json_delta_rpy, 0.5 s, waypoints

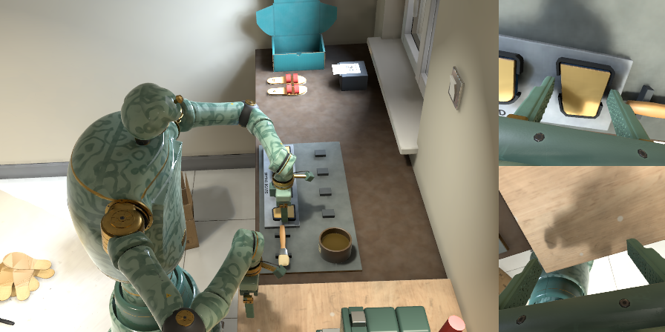R 394 -221 868, -1 -1 -100, 0 -100 1, 110. L 463 159 820, 1 0 -100, 4 -100 0, 68. Base. Camera 565 -1159 2171, -12 75 -66, 99 10 -7

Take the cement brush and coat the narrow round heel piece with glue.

{"right": {"position": {"x": -0.1, "y": 0.1, "z": -0.5}, "rotation": {"roll": 0.4, "pitch": -0.3, "yaw": 0.0}}, "left": {"position": {"x": -0.8, "y": -26.4, "z": 30.3}, "rotation": {"roll": 0.0, "pitch": 0.0, "yaw": -21.4}, "grip": 0.42}, "base": {"forward": 0.4, "left": -0.3, "turn_left": 0.0}}
